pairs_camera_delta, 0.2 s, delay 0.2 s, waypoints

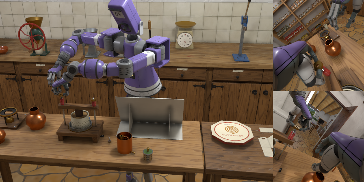R -540 -40 2080, -11 99 -1, -32 -4 -95, 32, tips 15 23 125, 24 70 126, 6 70 125, -10 40 66. L -460 31 1936, 0 90 43, 99 6 -12, 14, tips 17 -26 107, 18 -66 108, 6 -45 63, -10 -43 56. Base. Camera 1959, -2 -90 -43

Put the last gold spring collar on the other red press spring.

R: position x=-1 y=-1 z=-1 grip=+1 thumb thumb_x=+0 thumb_y=+1 thumb_z=+0 index index_x=+0 index_y=+0 index_z=+0 middle middle_x=+0 middle_y=+0 middle_z=+0 ring ring_x=+0 ring_y=+0 ring_z=-1 | L: position x=+0 y=+9 z=+4 rotation rx=+0.0 ry=-0.3 rz=+0.1 grip=-14 thumb thumb_x=+0 thumb_y=-5 thumb_z=-2 index index_x=+1 index_y=+8 index_z=-4 middle middle_x=+0 middle_y=+0 middle_z=+0 ring ring_x=+0 ring_y=+0 ring_z=+0 | base forward=+0 left=+0 turn_left=+0.0
